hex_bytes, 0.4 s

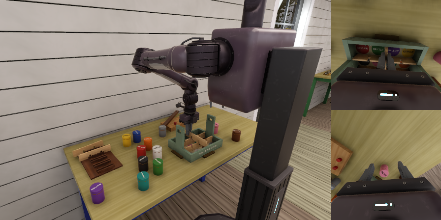R 341 422 1146, 0 100 0, 100 0 -9, 68. L 133 510 936, 0 100 0, 80 0 60, 5. Base. Camera 575, 0 37 93, 100 0 0

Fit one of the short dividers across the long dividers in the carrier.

8008008008008008006117FE7F8879800800800FFF800800800
